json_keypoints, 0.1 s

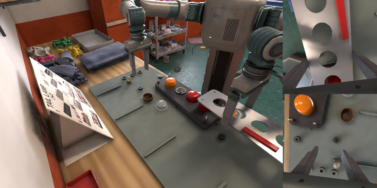R 657 -220 115, 0 0 -100, 96 -27 0, 68. L 695 263 106, 0 0 -100, 95 -31 0, 122. Base. Camera 1211 284 546, -58 -53 -62, -64 77 -7
{"right": {"points": [657.4, -220.3, 235.2, 615.0, -208.2, 115.3, 699.4, -231.8, 115.1]}, "left": {"points": [694.9, 262.7, 226.0, 762.7, 240.5, 106.1, 627.3, 284.7, 105.9]}, "base": [0.0, 0.0, 0.000]}

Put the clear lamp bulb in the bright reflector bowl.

{"right": {"points": [666.9, -276.3, 223.1, 624.4, -264.8, 103.2, 708.8, -288.5, 103.1]}, "left": {"points": [694.8, 262.5, 226.6, 757.9, 242.1, 106.7, 632.1, 283.2, 106.5]}}
